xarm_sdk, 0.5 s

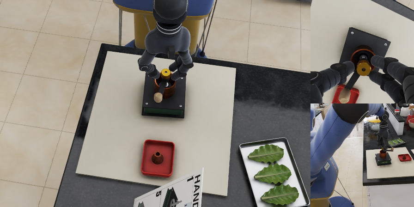R 620 72 155, 0 -1 -100, -34 94 -1, 27, tips 0 -25 177, 15 25 178, -15 24 178. Camera 1299 131 1122, -51 -6 -86, -15 99 2
arm.set_servo_cartesian([620.3, 71.6, 155.2, -179.5, -0.1, -160.0])
arm.set_gripper_position(152)
arm.move_thumb(0.0, -25.4, 176.8)
arm.move_index(15.2, 24.5, 178.2)
arm.move_middle(-15.2, 23.9, 178.2)

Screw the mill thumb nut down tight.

arm.set_servo_cartesian([622.9, 73.3, 155.1, -179.7, -0.4, -103.0])
arm.move_thumb(0.0, -25.7, 176.8)
arm.move_index(15.2, 24.9, 178.1)
arm.move_middle(-15.2, 24.7, 178.4)
